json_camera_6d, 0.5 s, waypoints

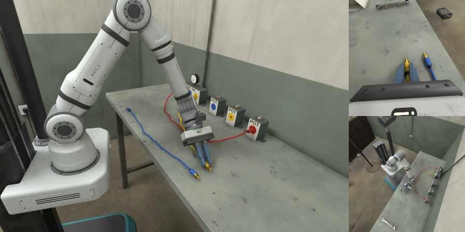R 113 164 705, 29 92 -27, -90 16 -39, 14. Base. Camera 494, 5 -88 -47
{"arm": {"position": [0.113, 0.164, 0.705], "rotation": [0.317, -0.358, -0.878, -0.905, 0.164, -0.393], "gripper": 0.014}, "base": [0.000, 0.000, 0.000]}

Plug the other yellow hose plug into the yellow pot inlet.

{"arm": {"position": [0.135, 0.092, 0.735], "rotation": [0.572, -0.237, -0.785, -0.709, 0.339, -0.619], "gripper": 0.000}, "base": [0.000, 0.000, 0.000]}
